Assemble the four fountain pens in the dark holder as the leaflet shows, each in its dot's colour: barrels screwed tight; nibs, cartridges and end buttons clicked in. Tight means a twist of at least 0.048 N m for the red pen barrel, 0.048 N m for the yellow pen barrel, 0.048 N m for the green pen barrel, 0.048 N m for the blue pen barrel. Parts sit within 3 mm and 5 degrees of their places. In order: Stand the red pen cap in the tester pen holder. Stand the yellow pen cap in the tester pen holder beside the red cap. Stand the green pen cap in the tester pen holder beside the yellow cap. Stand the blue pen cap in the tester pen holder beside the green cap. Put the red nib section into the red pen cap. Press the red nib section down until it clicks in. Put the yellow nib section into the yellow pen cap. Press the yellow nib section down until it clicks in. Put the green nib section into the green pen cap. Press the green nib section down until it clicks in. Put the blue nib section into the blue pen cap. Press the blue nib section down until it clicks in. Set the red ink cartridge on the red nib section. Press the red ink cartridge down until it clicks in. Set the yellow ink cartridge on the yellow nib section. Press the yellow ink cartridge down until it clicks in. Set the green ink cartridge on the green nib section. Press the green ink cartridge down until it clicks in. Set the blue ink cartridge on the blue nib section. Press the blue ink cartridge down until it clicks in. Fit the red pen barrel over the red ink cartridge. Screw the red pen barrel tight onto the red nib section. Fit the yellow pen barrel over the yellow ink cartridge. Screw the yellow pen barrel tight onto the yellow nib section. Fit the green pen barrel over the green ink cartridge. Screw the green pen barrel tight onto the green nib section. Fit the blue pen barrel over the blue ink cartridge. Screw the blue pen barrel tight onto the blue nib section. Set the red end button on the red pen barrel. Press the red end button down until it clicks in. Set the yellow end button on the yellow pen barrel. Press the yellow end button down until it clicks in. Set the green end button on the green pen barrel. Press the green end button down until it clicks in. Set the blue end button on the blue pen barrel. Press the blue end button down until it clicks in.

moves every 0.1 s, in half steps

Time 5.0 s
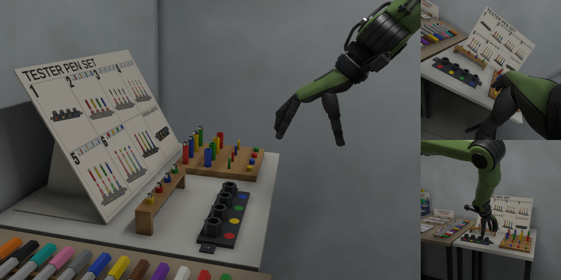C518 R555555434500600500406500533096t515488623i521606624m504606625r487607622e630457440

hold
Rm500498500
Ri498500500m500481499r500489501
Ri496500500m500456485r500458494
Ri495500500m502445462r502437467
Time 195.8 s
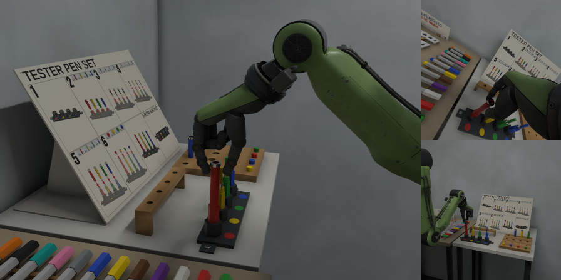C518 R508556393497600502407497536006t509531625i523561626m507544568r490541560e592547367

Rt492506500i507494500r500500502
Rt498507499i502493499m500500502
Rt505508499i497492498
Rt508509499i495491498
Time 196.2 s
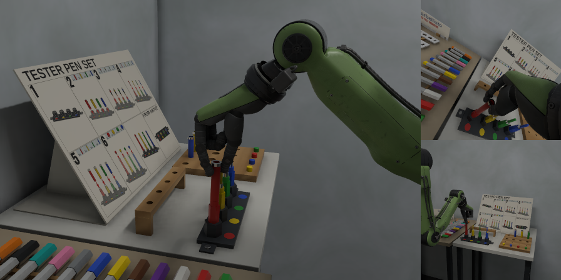C518 R508556393497600502407497536000t506539624i526554625m507544570r490541562e592547367

Rt508505500i496494499r500500501
Rm500500501
Rt507504499i496495497
Rt508504499
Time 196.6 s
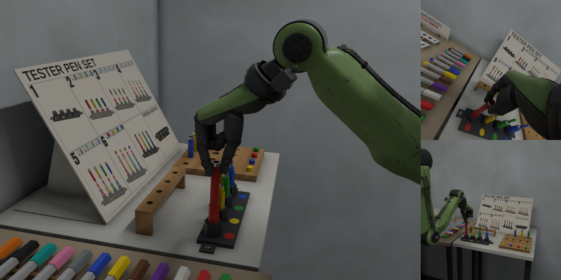C518 R508556392497600502407497536000t507538625i524555626m507544571r490541563e592547367

Rt509505498i495495497
Rt510505498
Rt511506498i496493497
Ri497493497
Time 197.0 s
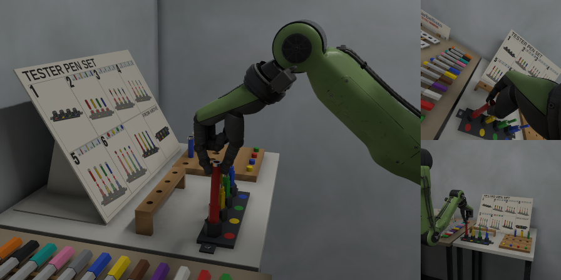C518 R508556392497600502407497536000t508536624i519557626m507544571r490541563e592547367

Rt511507498
Rt509498500i498501500
Rt509496500i498504500
Rt506495500i498505500
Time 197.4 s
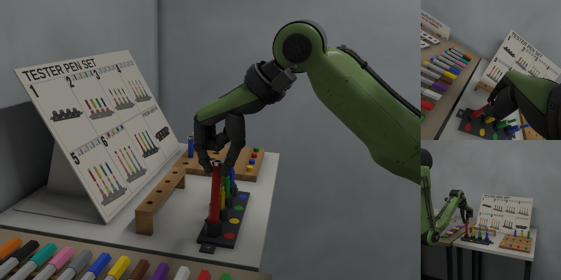C518 R508556392497600502407497536004t517533624i516560626m507544571r490541563e592547367

Rt499496500i501504500
Rt492499500i507501500
Rt488504500i511496500
Rt488506500i511494500
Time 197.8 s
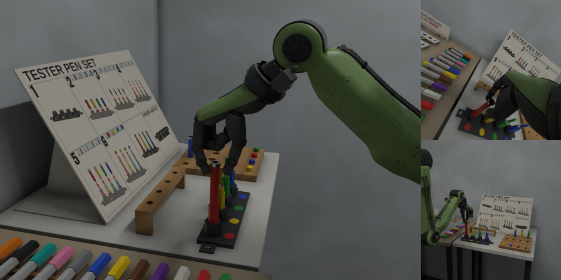C518 R508556393497600502407497536005t508532625i525560626m507544571r490541563e592547367

Rt494507500i505493500
Rt501508500i499493499
Rt506509500i495491498
Rt507508499i495492498
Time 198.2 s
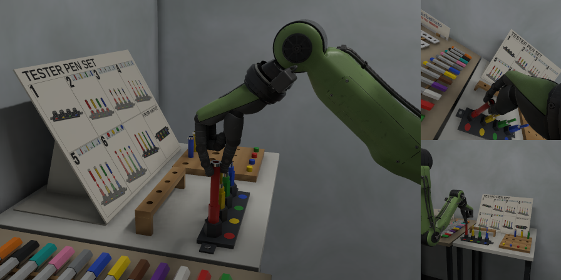C518 R508556393497600502407497536000t506539625i526554626m507544571r490541563e592547367

Rt507504499i496494498
Rt508504499i497495498
Rt508504499i496495498
Rt508505498i496495497
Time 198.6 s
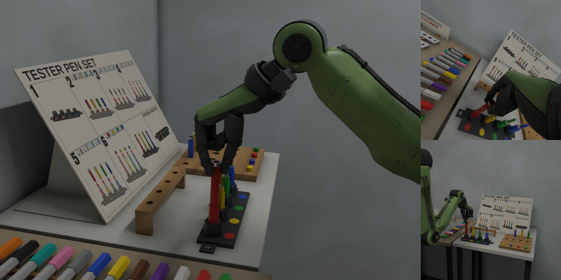C518 R508556393497600502407497536000t508537625i523555626m507544571r490541563e592547367

Rt509505498i495494497
Rt510506498i496494497
Rt510507498i496494498
Rt507507498
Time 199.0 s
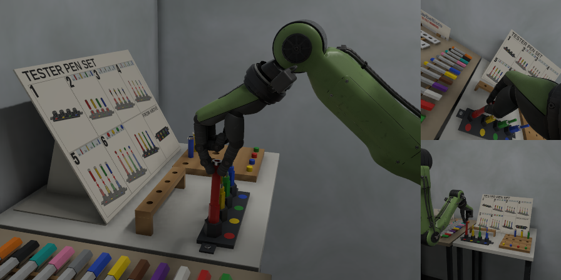C518 R508556392497600501407497536000t517538624i517555625m507544571r490541563e592547367

hold
Rt500501499i500498499
Rt499494501i499505501
R503500503t499490501i499509501
